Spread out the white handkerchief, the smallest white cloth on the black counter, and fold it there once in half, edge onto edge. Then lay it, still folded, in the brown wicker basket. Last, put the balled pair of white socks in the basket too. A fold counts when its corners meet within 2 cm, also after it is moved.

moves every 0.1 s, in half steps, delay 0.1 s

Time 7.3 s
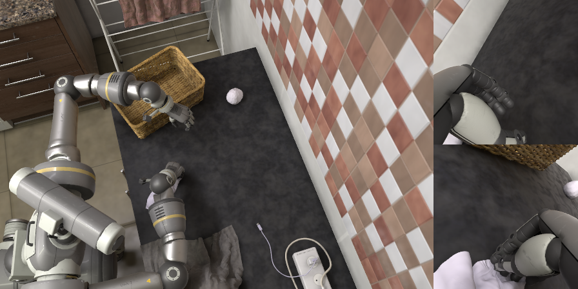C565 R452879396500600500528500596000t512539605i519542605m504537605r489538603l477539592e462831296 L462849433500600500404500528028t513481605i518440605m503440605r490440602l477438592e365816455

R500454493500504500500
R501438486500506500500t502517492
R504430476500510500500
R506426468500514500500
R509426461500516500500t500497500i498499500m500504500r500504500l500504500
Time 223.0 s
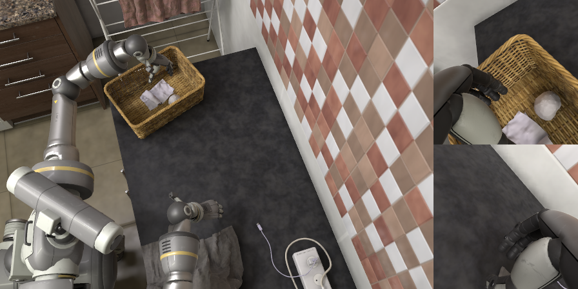C565 R488855353500600500590500543029t513519604i518560606m503560605r490560603l477561592e464803263 L443832477483596479422474444075t513505605i518417605m504417605r490417602l477418589e363816454

done
